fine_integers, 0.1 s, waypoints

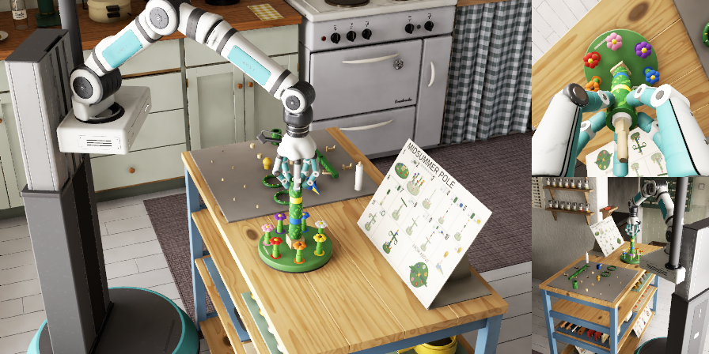R 654 -215 1030, -1 1 -100, 91 40 -1, 34, tips 0 -25 146, 24 -8 146, 16 21 146, -14 20 146, -22 -7 145. Base. Camera 740 -1981 2073, -8 86 -50, 100 9 -1
65449,-21491,103036,-17063,-26206,40,3383,0,-2490,14603,2396,-771,14584,1552,2071,14624,-1356,1977,14625,-2167,-741,14540,0,0,0

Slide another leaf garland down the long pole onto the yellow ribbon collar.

65449,-21491,104536,-17064,-26206,44,5304,0,-3546,14700,3465,-1093,14689,2187,2905,14640,-2112,2901,14639,-3335,-1061,14644,6,53,1
